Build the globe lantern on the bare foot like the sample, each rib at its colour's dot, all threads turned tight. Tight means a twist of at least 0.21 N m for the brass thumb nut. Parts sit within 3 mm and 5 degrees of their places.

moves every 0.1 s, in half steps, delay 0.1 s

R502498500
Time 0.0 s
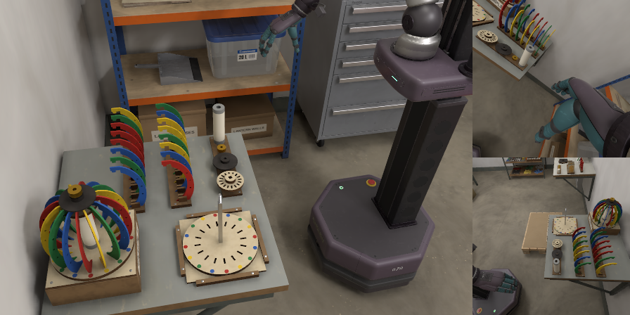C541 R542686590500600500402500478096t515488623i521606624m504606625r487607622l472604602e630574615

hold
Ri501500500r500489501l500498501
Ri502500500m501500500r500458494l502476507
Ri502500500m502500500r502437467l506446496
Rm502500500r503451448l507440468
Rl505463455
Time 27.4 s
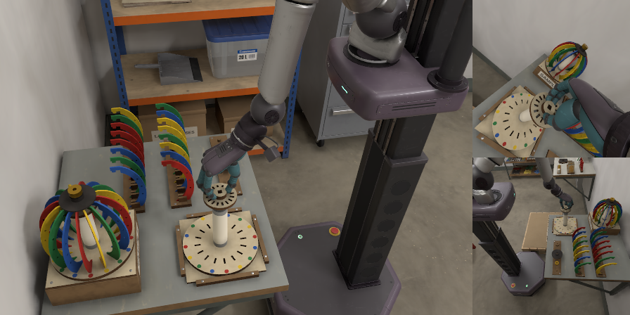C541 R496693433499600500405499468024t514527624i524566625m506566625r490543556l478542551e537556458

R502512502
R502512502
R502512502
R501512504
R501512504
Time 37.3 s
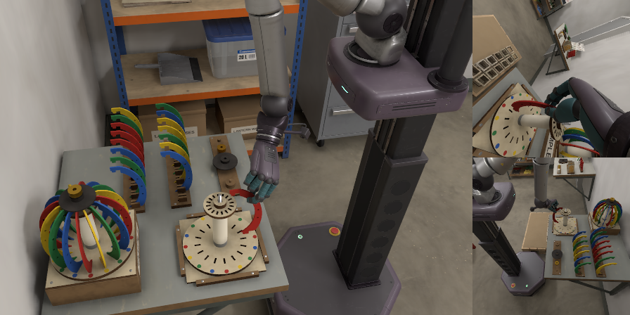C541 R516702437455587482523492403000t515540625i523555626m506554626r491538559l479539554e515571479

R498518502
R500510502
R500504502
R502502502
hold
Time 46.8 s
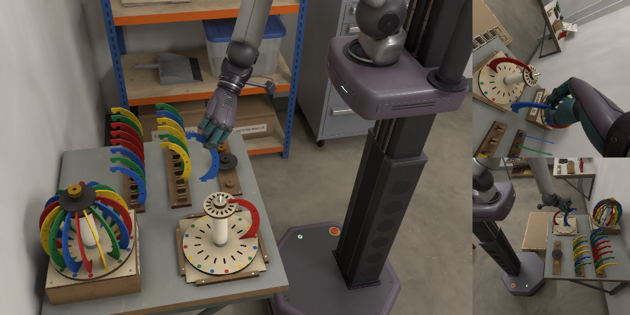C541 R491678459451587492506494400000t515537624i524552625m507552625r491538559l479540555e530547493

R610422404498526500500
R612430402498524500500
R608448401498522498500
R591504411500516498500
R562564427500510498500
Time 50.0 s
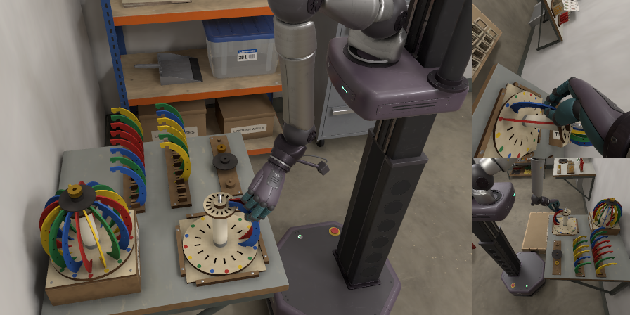C541 R515709428450587501483492402000t515537624i524552625m507552625r491538559l479540555e530578446

hold
hold
R502498502
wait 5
Rt501509497i499496498m500496498
R502496502t500503499i500499499m500499499
Rt500499500i500501500m500501500
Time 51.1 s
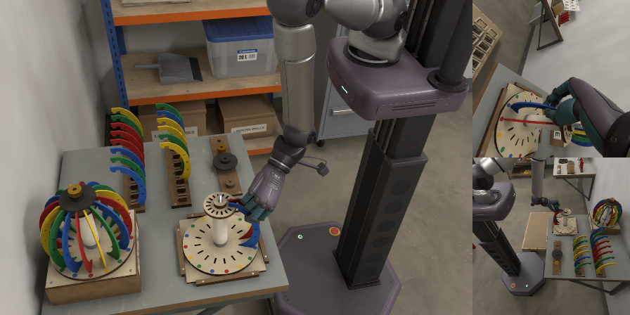C541 R515710428450587501483492402000t515537624i524552625m507552625r491538559l479540555e530579446

R504490503t500497500i500503500m500503500
R510466502t500495500i500505500m500505500
R515436506t500492500i500510500m500510500r500500502l500500502
R500412528500494500500t500496500r500501505
R476410561500490500500
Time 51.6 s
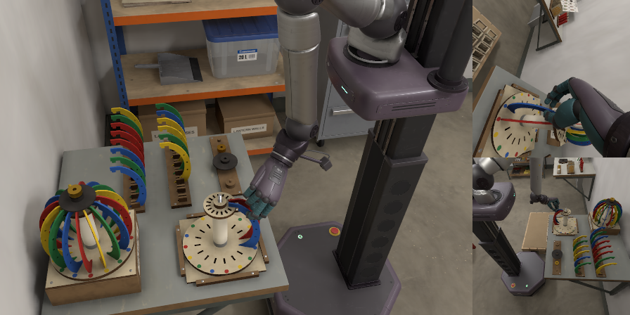C541 R516703428450587501483492402015t515530624i524560625m507561625r491538561l479540556e532574447

R445438597500486500500r500501502l500500502
R425476620500482500500r500501501
R413504630502480500500m499500500l500500502
R411514632502478500500t500500501r500501501
R413516634502476500500r499501501
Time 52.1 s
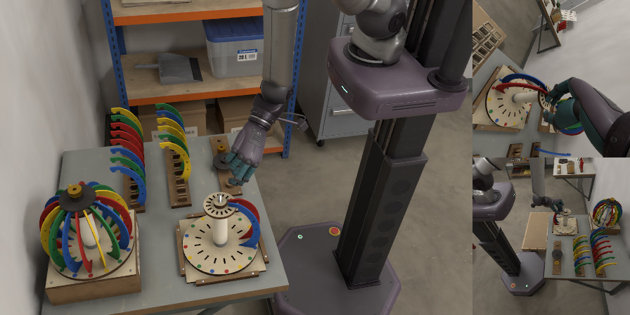C541 R503694450450587496495492400018t515530624i524563625m506564625r491539564l479540558e526563466

R415518635502476500500l500499501e448530589
R414518637502476500500r500501501e453538580
R415518635502476500500e457544572
R415518633502478500500e459550571
R415518631502480500500e463552569
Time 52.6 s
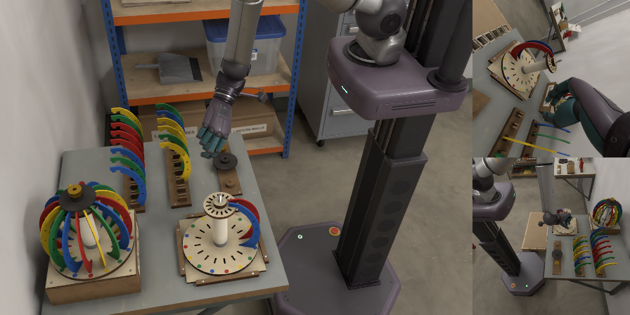C541 R484698478451586488513493401018t515530625i524563625m506564625r490540566l479539560e514569485

R421520617500484500500e466558562
R432522599500488500500
R450526565
R466528535
R482526513
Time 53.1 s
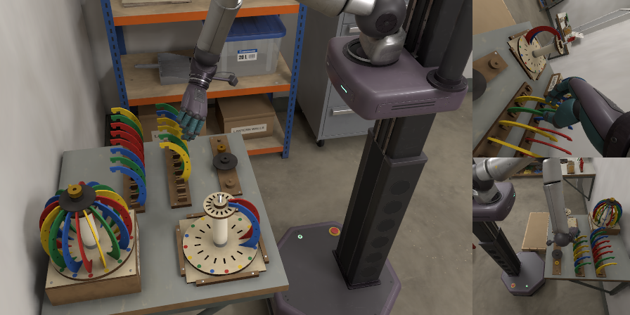C541 R468703500453587483523493403018t515530625i524563625m506564625r490540566l479539560e507581498

R491518503
R496510501
hold
hold
hold
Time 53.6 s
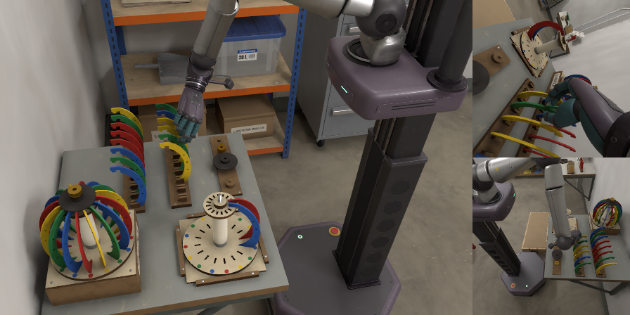C541 R466706501453587483522494403018t515530625i524563625m506564625r490540566l479539560e506585500

R497510495t500506500i500496500m500496500
R491522491502500502500
R489524490t500506500i500495500m500495500
R491518495t500506500i500495500m500495500
Rt500505500i500495500m500495500
Rt500506500i500495500m500495500
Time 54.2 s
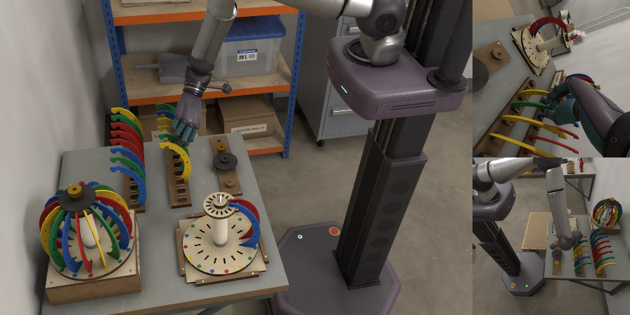C541 R464710499452586484523494403006t515537625i524558625m506558625r490540566l479539560e505589500

Rt500502500i499495500m500495500
Rt500506498i499498499m500499499
Rt501511496i499497498m500498498r500500498l500500498
Rt502516494i499495498m500496497r500500497l501500497
Ri498494498m500494497
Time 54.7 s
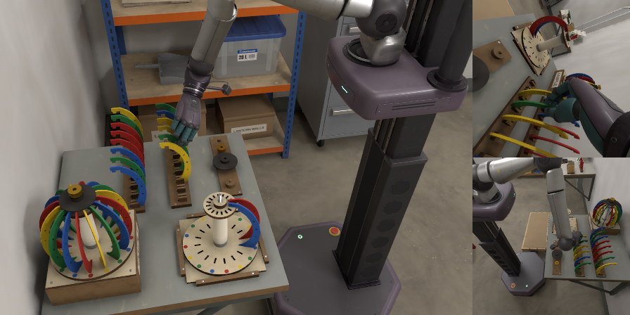C541 R464711499452586484522495403000t515540625i524555626m506556625r490541565l479539559e505589500

Ri498493497m500493497r500500497l501501497
Ri498492497m499493497r500500497
Rr499498498
Ri499493497
Rr500498499
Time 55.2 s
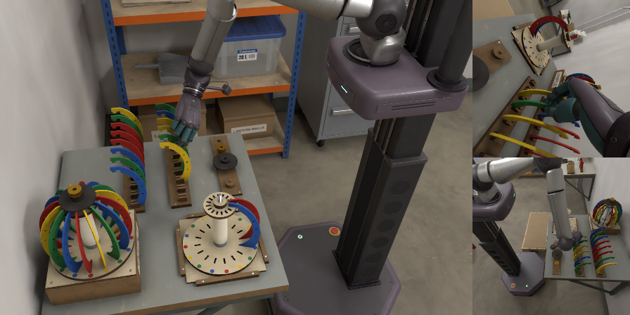C541 R464711499452586484522495403000t515541624i524555626m506555625r490539561l479540555e505589500

Rr500499498
hold
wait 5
R502490500
R502480500
R502464500
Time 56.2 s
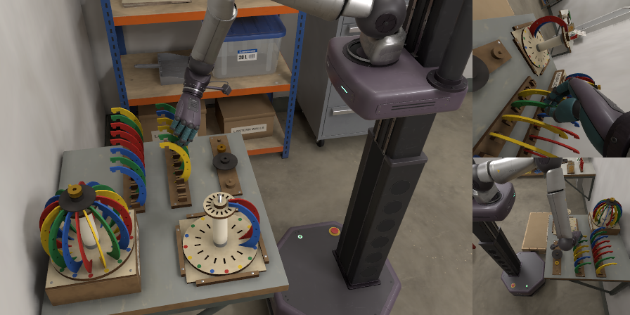C541 R464710499452586484522495403000t515541624i524555625m506555625r490538559l479540555e505589500

R502452500
R502440500
R508438501
R538452506
R573470511
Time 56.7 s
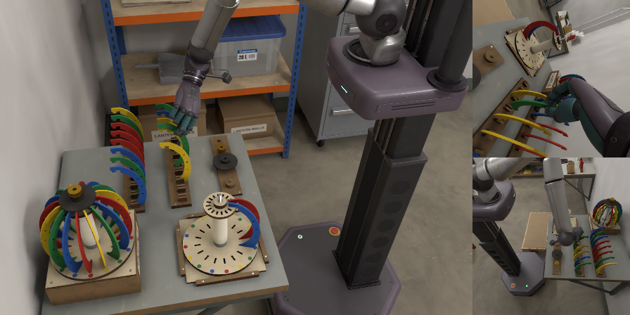C541 R465699499452586484522495403000t515541624i524555625m506555625r490538559l479540555e508580498

R614476505500502500500
R637470489500504500500
R637456452500508498500
R622446418498510498500
R597436385498512498500
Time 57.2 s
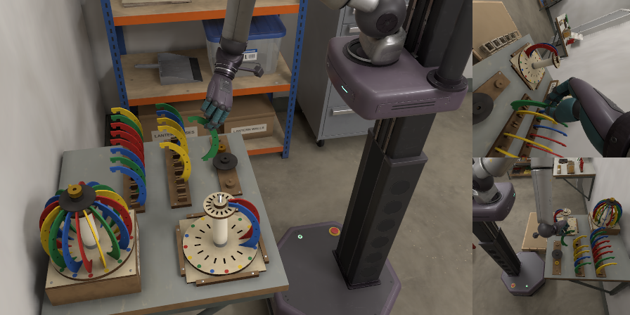C541 R489692496451586486519495402000t515541624i524555625m506555625r490538559l479540555e513569497

R575432368500514500500
R560428358500516500500
R554428357500520498500e609410426
R554428357498524498500e622416432
R554428357498528500500
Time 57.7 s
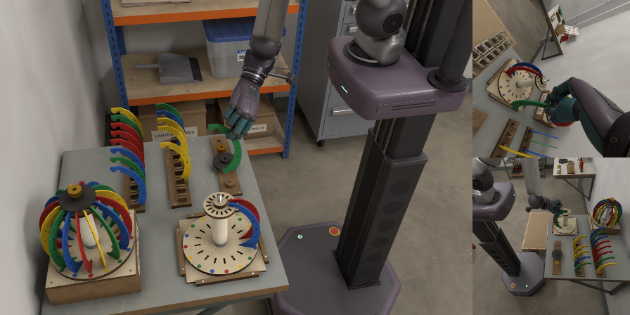C541 R504677467450587492507495400000t515541624i524555625m506555625r490538559l479540555e531549483

R554428357498530500500
R554428359498532500500
R552436360498534500500
R550448362498534500500
R540494373496536497500
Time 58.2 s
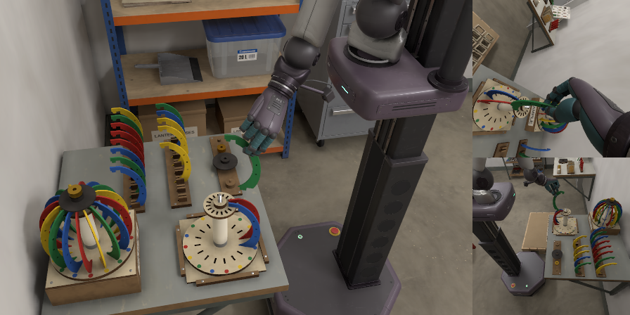C541 R514663436450586503484494402000t515541624i524555625m506555625r490538559l479540555e560534473

R528548387496536497500
R505606428498538498500
R485640467500538500500e487624336
R471654502500536502500
R469652519498530502500
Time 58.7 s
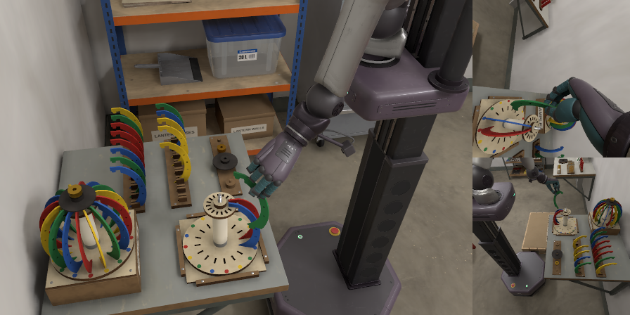C541 R517679418454588516458494410000t515541624i524555625m506555625r490538559l479540555e569545448

R475630520498522502500
R481602517498514502500
R488568510
R495544507
R499526506
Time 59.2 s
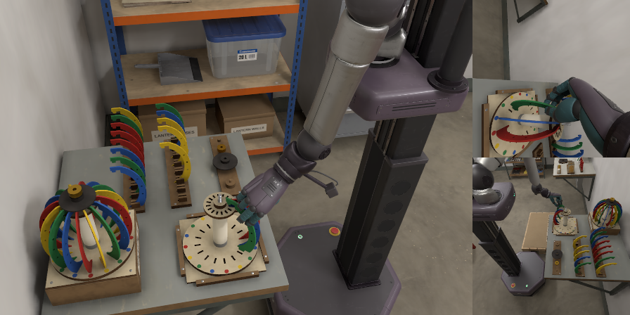C541 R512703421456587521446493416000t515541624i524555625m506555625r490538559l479540555e561571429

R502516502500500500500
R502510502
hold
hold
hold
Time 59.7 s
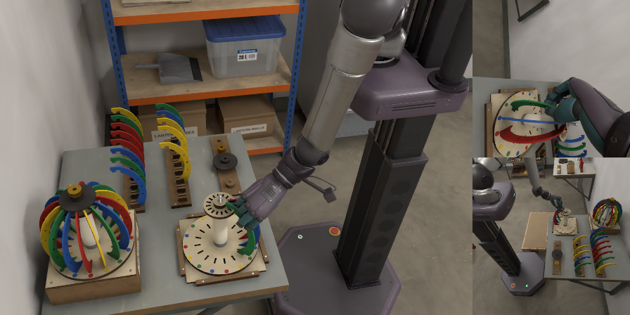C541 R512706421456587521446493416000t515541624i524555625m506555625r490538559l479540555e560575427

R503498505504502503500
R503500505505504507500
R504500503505502507500
R504502503503502505500
hold
hold
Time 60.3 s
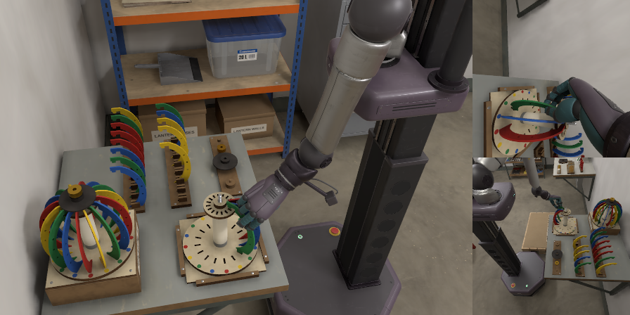C541 R512706422453585524445494417000t515541624i524555625m506555625r490538559l479540555e563576426

hold
hold
R502500502500498500500
hold
R502504502
R502506502
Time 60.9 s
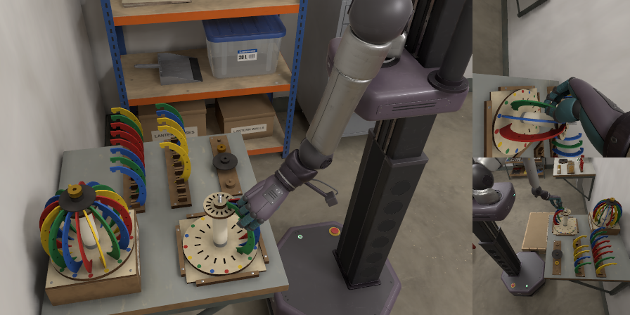C541 R512707422453585524445494416000t515541624i524555625m506555625r490538559l479540555e563576425

R502508502
R502508502
R502508502
R502508502
R501508504
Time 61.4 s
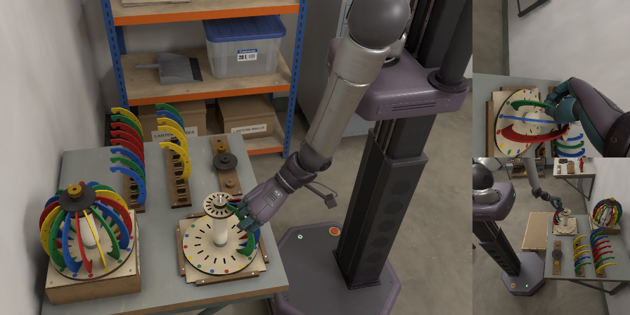C541 R512709422453585524445494416000t515541624i524555625m506555625r490538559l479540555e562578425

R501506504
hold
hold
R502500502500498500500t501510496i499495498m500495498
R500498502t500503499i500498499m500498499
Rt500499500i500501500m500501500
